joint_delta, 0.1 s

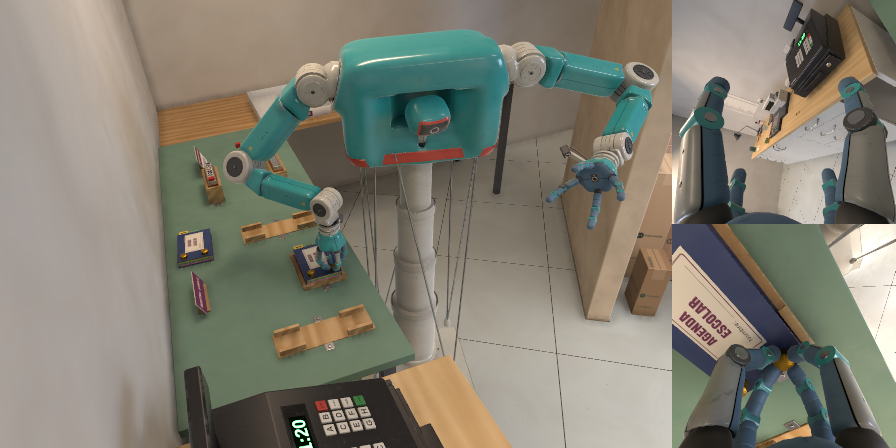R joints 0 50 -47 127 31 -87 33, 209 -277 45, 0 -1 -100, 91 41 -1, 15, tips 0 -14 122, 14 0 122, 0 14 122, -15 0 122. L joints -6 77 -17 127 39 3 95, 429 291 354, 76 -64 -11, -63 -68 -36, 126, tips 0 73 123, 73 0 123, 0 -73 123, -73 0 123. Torso joints 649. Base. Camera 1312 -233 964, -82 -2 -57, 4 100 -8

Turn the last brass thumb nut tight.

R436435581497465454711486t500514492i479500487m500480488r522500487 L498500500500499501499500 B500500500
